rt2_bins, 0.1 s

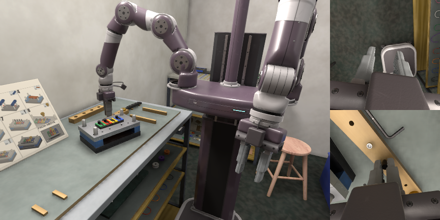R 138 -553 61, 0 1 -100, -45 -89 0, 11. L 423 134 149, 21 -6 -98, -32 -95 -1, 36. Base. Camera 880 113 462, -84 -39 -36, -43 90 3

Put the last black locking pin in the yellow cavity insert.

0 128 128 132 128 128 128 237 128 128 128 128 128 128 156 128 128 128
